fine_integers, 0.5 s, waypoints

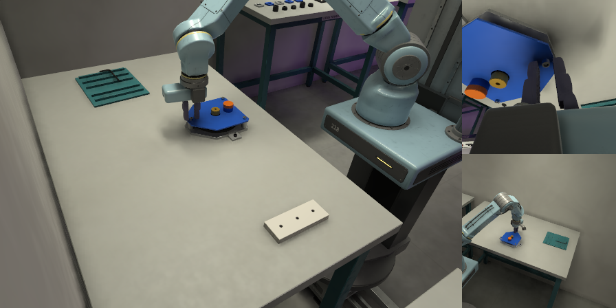R 574 -198 50, 0 -1 -100, 98 -20 0, 17. Base. Camera 924 502 543, -44 -65 -62, -85 52 6
57414,-19791,5021,24297,19878,-114,1714,0,0,0

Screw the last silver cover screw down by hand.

57666,-20516,4965,11345,29316,-23,1714,1,7,1
